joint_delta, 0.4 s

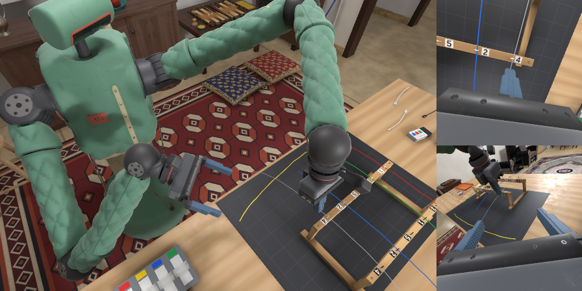R joints 53 4 -41 124 -150 81 24, 679 199 1035, 62 72 -31, 76 -66 0, 110. L joints -40 128 41 101 -74 70 46, 806 417 977, 23 4 -97, 16 -99 0, 0. Torso joints 457. Camera 960 50 1586, -58 29 -76, 46 89 -1

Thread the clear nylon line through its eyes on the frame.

R500500500500500500500500 L548446477616409475590500
